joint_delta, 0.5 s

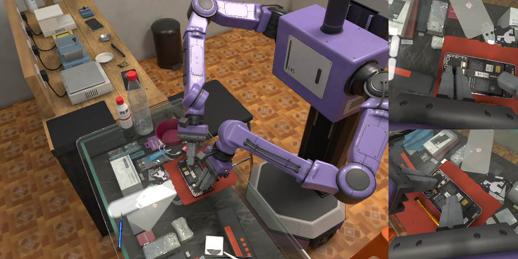R joints 111 23 53 96 86 24 17, 588 17 847, 41 53 -74, 79 -62 0, 0. L joints 64 35 110 102 14 99 28, 589 105 825, 50 -2 -86, -5 -100 0, 8. Torso joints 654. Camera 849 644 1693, -29 -63 -72, -88 47 -6

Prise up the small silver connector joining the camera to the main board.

R500500500500500500501501 L454545484592368428608498
